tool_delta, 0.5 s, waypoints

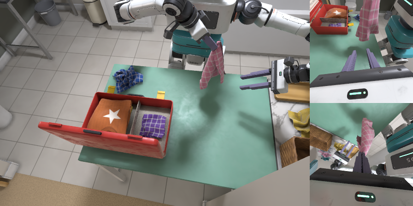R 175 561 576, 57 81 10, -23 5 97, 2. L 331 744 522, -73 61 30, 21 -22 95, 40. Base. Camera 932, -8 86 50, 100 9 0

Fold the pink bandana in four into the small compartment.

R507490496491500487501 L512515504492527497501 B500500500
